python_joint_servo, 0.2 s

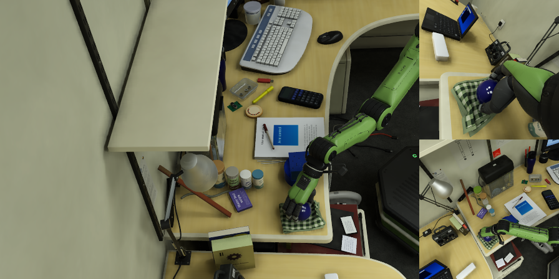R joints 60 -4 48 -66 -3, 776 -101 36, 9 1 -100, 99 11 9, 60, tips 16 9 124, 21 84 125, 4 85 125, -13 79 122. Torso joints 494. Camera 1475 540 1452, -36 -57 -74, -77 63 -12
arm.servo_j([1.049, -0.075, 0.829, -1.147, -0.059])
arm.gripper.move(0.060)
arm.move_thumb(0.016, 0.009, 0.124)
arm.move_index(0.021, 0.084, 0.125)
arm.move_middle(0.004, 0.085, 0.125)
arm.move_ring(-0.013, 0.079, 0.122)
torso.move(0.494)

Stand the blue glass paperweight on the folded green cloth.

arm.servo_j([1.047, -0.074, 0.840, -1.155, -0.059])
arm.gripper.move(0.045)
arm.move_thumb(0.016, 0.044, 0.117)
arm.move_index(0.020, 0.068, 0.123)
arm.move_middle(0.005, 0.072, 0.123)
arm.move_ring(-0.012, 0.075, 0.121)
